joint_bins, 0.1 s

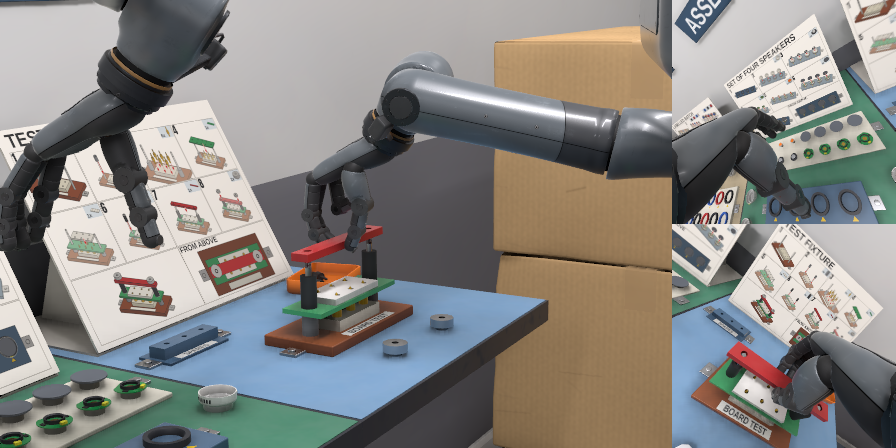R joints -13 23 10 112 16 -65 17, 468 -453 118, 2 1 -100, 94 -33 1, 19, tips 17 29 123, 25 65 124, 6 65 124, -14 43 56. L joints 83 35 -85 82 -126 63 -104, 606 -30 216, 0 0 -100, -100 1 0, 96, tips 17 13 122, 29 -106 123, 6 -107 125, -18 -107 121. Torso joints 776. Camera 181 862 419, 21 -96 -20, -98 -21 -3

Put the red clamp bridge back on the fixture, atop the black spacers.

128 128 128 127 128 129 128 12 128 128 128 128 128 128 128 128 128 128 128 128 128 128 128 128 128 128 128 255 128 128 128 128 128 128 128 128 128 128 128 128 128
